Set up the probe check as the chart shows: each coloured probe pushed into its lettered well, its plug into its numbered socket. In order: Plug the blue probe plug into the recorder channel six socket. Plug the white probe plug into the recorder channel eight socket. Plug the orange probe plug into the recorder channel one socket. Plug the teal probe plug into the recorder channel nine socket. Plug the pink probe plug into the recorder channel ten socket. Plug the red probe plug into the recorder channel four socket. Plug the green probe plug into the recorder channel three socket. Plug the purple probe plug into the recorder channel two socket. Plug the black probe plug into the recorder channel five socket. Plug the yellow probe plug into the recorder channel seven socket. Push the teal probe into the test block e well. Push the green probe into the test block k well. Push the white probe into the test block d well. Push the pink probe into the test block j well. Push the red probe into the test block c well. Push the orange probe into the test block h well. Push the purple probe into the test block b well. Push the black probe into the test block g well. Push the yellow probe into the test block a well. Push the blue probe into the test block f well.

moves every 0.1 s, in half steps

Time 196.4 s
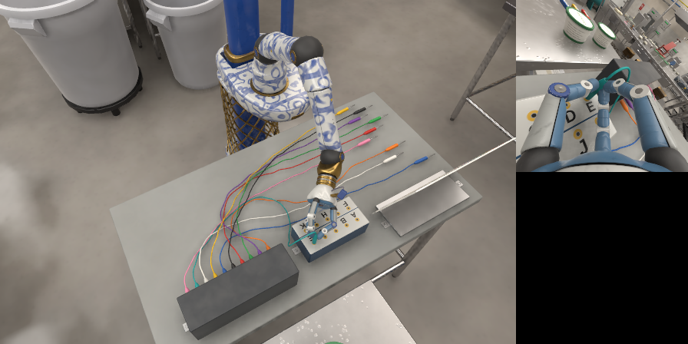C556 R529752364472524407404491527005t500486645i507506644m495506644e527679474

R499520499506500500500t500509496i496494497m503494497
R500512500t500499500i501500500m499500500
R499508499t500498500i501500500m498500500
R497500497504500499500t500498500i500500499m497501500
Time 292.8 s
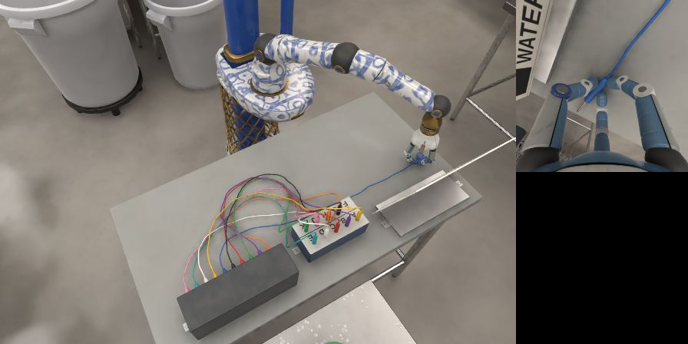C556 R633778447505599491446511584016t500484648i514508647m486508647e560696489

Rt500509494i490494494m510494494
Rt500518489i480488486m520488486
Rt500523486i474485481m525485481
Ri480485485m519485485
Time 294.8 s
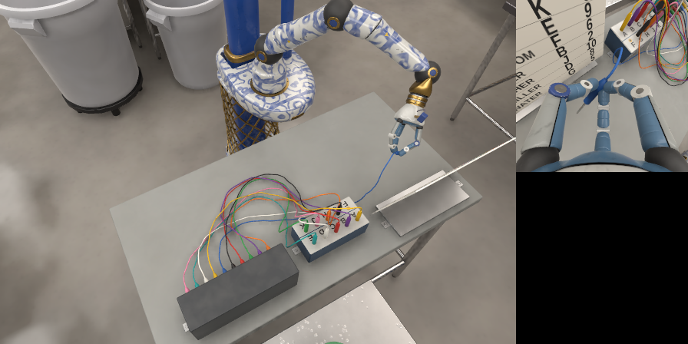C556 R597738428466564431416513553006t500486645i507507643m495506643e553669506

R407464444459482538500i489482488m509482489
R402476438459482538500
R398488434459482538500i490482489m508481490
R398498434459482538500
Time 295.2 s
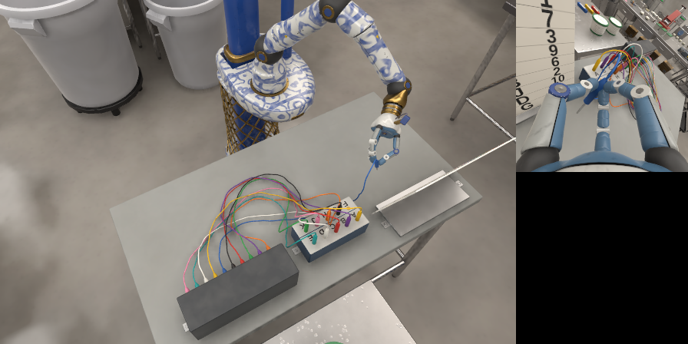C556 R576733414464531412408503539006t500485646i507507643m494506643e549664510

R409506434462482535500e506516480
R423510435466484531500m507481490
R442512431475488523500i491481489m506481490
R462516432482492516500
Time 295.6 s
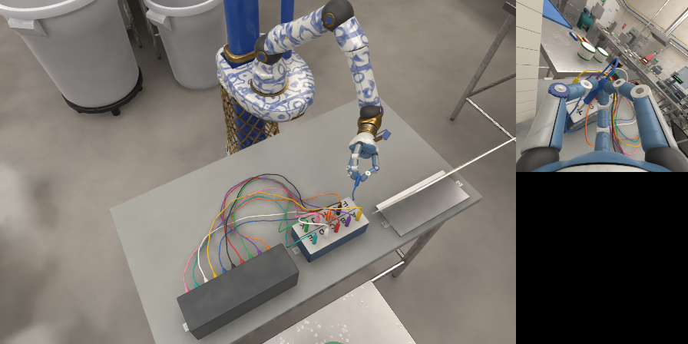C556 R563733402468507405405492531006t500485646i507506643m494506643e551668505

R475524444490494510500
R486530464494496505500t500524485i492482490m505481490
R494520484497498503500
R499510496
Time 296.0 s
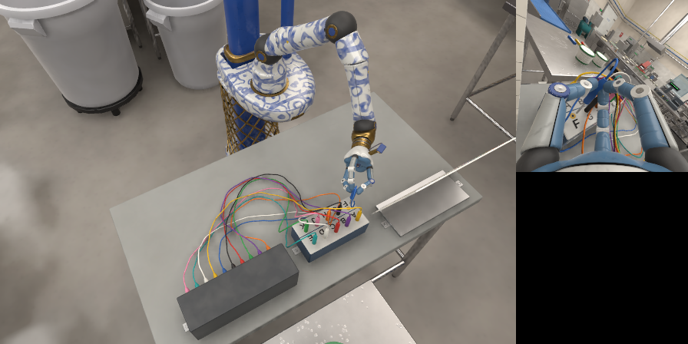C556 R559738394471500404405489529006t500485646i508506643m494506643e554675499

hold
hold
R500500500
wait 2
R500510500499500499500i493481490m505481491
R499518499
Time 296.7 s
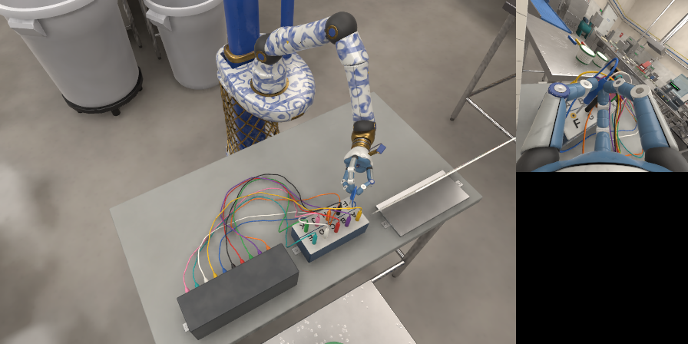C556 R559739394471500404405489529006t500485646i508506643m494506643e554676499

R497522494500500497500
R493522490
R495516494
R497512500t500525484m504482491
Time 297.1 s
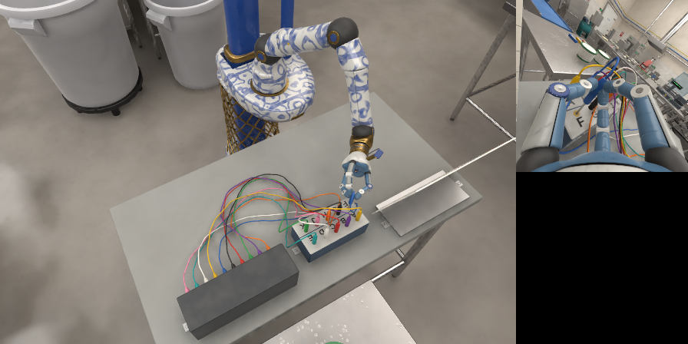C556 R558744392471500404405490529006t500485646i508506643m494505643e555679497

R500506503
hold
hold
R500508500504500499500t500532478i488479487m509479488
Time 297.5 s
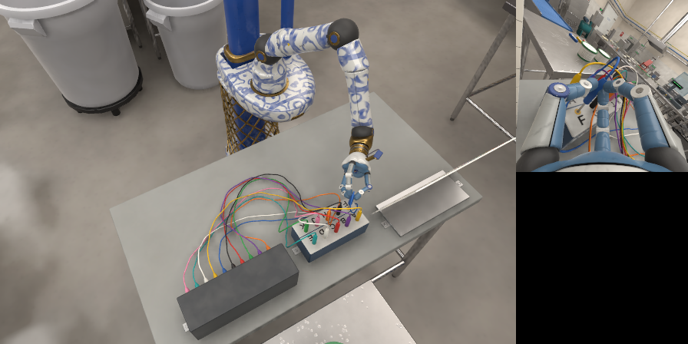C556 R558745392471500404405490529006t500485645i508506643m494505643e556680496

R501516501509500497500t500534475i485478483m512478485
R501520501517500495500t500533476i484477482m513477484
R501518501526500492500t500532477
R499518501531500493500m512476484
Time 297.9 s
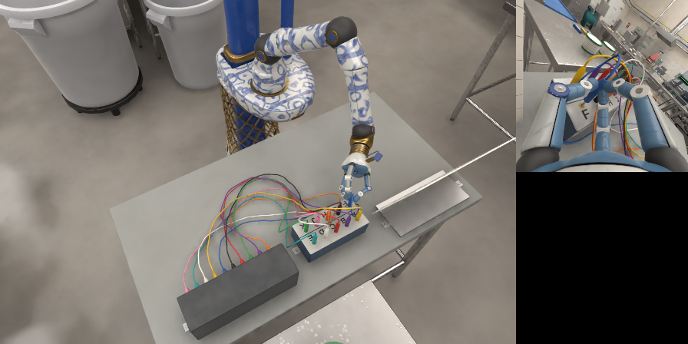C556 R559748392471512405404491528005t500485645i507506643m495506643e554677496

R499512501529500493500
R501520501520500495500i485477483m511476483
R501526499511500498500
R500528500
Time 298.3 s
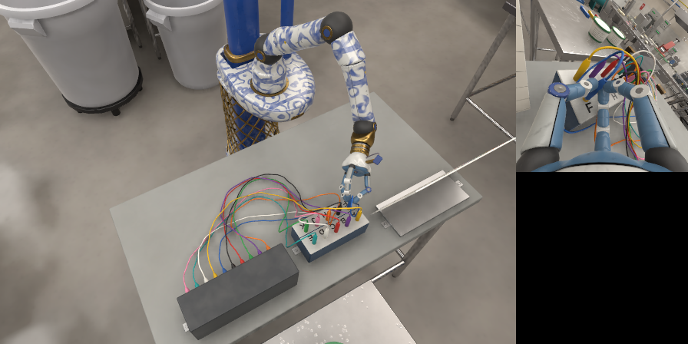C556 R559751392471525407404491527005t500485645i507506643m495506644e550674496

R500522503t500525484i486484487m510482487
Rt500509496i496494497m503494497
R500508500504500499500t500499500i501500500m499500500
R499504499t500498500i501500500m498500500
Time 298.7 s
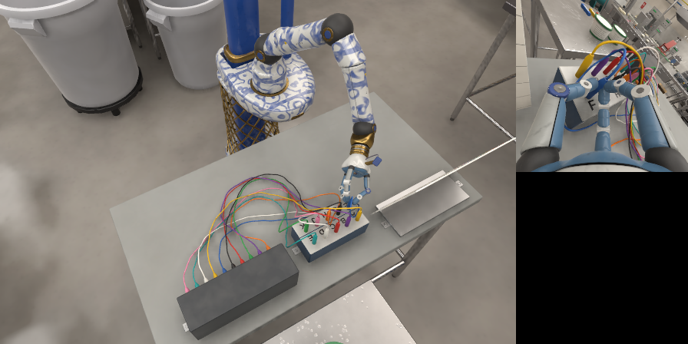C556 R559753393472525407404491527006t500485645i508507643m496506644e551675496

R497498497506500500500t500498500i501500500m497501500
R497492497t500498500i501500500m497501500
R499490499t500497500i503501500m496502500
R499492499t500497500i504501500
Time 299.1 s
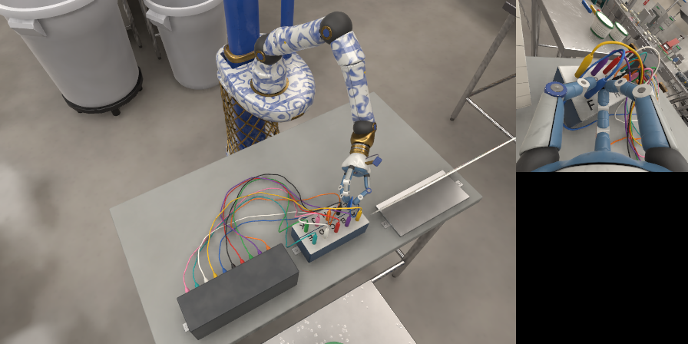C556 R558752393472528408404490527012t500481646i510508644m492507644e550673496

R500494500i503501500
Ri503501501m494503501
Ri504502502m493502502
Rt500500501i505502503m493502503
